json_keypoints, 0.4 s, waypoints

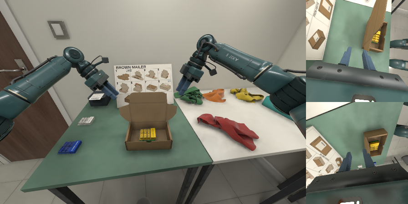R 558 -172 211, 0 38 -92, -100 -1 -1, 34. L 567 143 196, 0 -60 -80, -100 0 0, 34. Base. Camera 119 -7 423, 85 -6 -52, -8 -100 0
{"right": {"points": [557.9, -218.1, 321.6, 585.3, -172.3, 210.8, 531.1, -172.5, 210.5]}, "left": {"points": [566.8, 214.8, 291.6, 540.1, 142.8, 195.6, 593.8, 143.0, 195.5]}, "base": [0.0, 0.0, 0.000]}

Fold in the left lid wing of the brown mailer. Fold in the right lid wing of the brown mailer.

{"right": {"points": [558.1, -218.2, 321.5, 585.6, -172.4, 210.6, 531.4, -172.7, 210.3]}, "left": {"points": [565.8, 214.0, 291.6, 539.9, 142.0, 195.4, 593.6, 142.8, 195.3]}, "base": [-49.3, 29.3, -0.033]}
